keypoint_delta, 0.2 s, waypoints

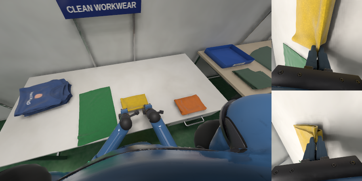R 83 743 348, -14 74 66, 15 67 -72, 8. L -91 742 311, -14 74 66, 15 67 -72, 8. Base. Head -12 55. Camera 1596, 0 82 57, 100 0 0

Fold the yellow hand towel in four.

R505506483499500500497494507 L503508484499492507501497500 B500500500
